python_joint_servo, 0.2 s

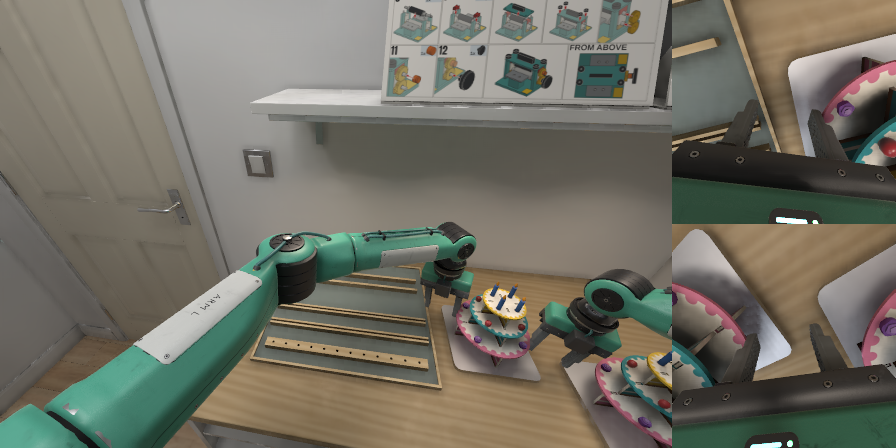R joints 84 71 -97 106 87 -73 -122, 533 -411 56, 4 10 -99, -39 -91 -10, 57. L joints 82 -12 -93 52 88 -80 41, 627 -195 57, -4 -9 -100, -39 -92 9, 58. Torso joints 664. Base. Camera 144 10 615, 82 13 -55, 15 -99 0
right.servo_j([1.461, 1.246, -1.697, 1.854, 1.526, -1.270, -2.131])
right.gripper.move(0.057)
left.servo_j([1.426, -0.208, -1.622, 0.905, 1.543, -1.403, 0.711])
left.gripper.move(0.058)
torso.move(0.664)
base.move(0.000, 0.000, 0.000)

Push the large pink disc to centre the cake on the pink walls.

right.servo_j([1.455, 1.241, -1.697, 1.852, 1.527, -1.257, -2.134])
right.gripper.move(0.060)
left.servo_j([1.419, -0.213, -1.619, 0.903, 1.545, -1.395, 0.710])
left.gripper.move(0.060)
